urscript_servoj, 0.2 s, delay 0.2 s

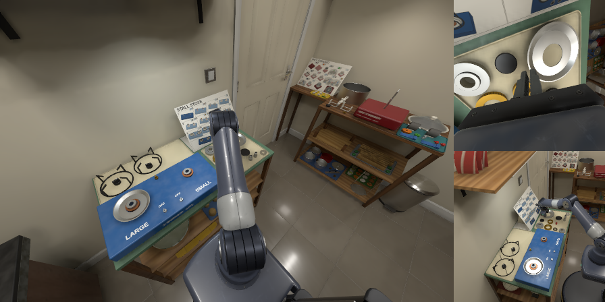R joints 31 68 44 -18 61 -22, 596 -394 61, -2 -31 -95, -3 -95 31, 7. Torso joints 521. Base. Camera 4 99 729, 54 -46 -71, -64 -76 0
servoj([0.5426, 1.1783, 0.7594, -0.3159, 1.0715, -0.3809])
rq_move(239)
set_torso([0.521])
set_base([0.000, 0.000, 0.0000])

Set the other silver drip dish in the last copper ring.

servoj([0.5455, 1.1884, 0.7433, -0.3196, 1.0729, -0.3735])
rq_move(235)
set_base([0.000, 0.000, 0.0001])
